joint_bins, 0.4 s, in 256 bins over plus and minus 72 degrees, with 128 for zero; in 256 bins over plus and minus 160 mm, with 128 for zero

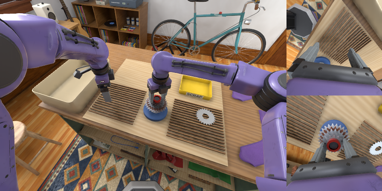R joints 104 27 76 91 -47 -99 -108, 519 -71 949, 0 0 -100, 35 -94 0, 56. L joints 150 -11 4 95 27 -64 -58, 528 169 989, 0 0 -100, 98 20 0, 94. Torso joints 714. Base. Head 0 50. Camera 127 0 1432, 64 0 -76, 0 -100 0

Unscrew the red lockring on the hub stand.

140 124 113 128 135 141 199 151 128 128 128 128 128 128 128 255 128 128 128 128 128 128
